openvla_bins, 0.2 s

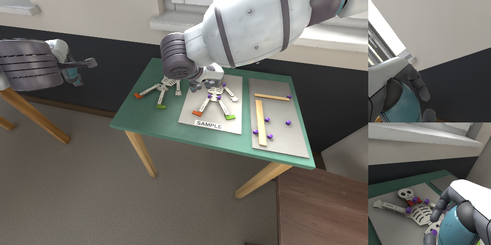R 81 -137 609, -2 35 94, 94 -30 14, 12, tips 24 35 133, 26 81 135, 9 54 93. L -371 -168 524, -21 24 95, 44 89 -13, 8, tips 25 -38 133, 26 -79 136, 9 -54 93. Base. Camera 474, 0 -59 -81

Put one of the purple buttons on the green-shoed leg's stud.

156 140 119 134 120 102 26 128 128 128 128 128 128 128 128 128 128 128 128 128 128 128 19 128 128 128 128 128 128 128 128 128 128 128 128
